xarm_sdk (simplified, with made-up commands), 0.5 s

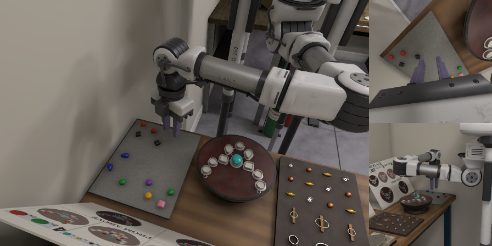R 563 -254 99, 5 -2 -100, 42 91 1, 28. Camera 994 -75 590, -67 -22 -71, -32 95 1
arm.set_servo_cartesian([562.6, -254.0, 98.6, 179.7, 3.0, 155.2])
arm.set_gripper_position(220)

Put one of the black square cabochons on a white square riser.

arm.set_servo_cartesian([544.2, -357.1, 63.5, 179.9, 6.8, 126.6])
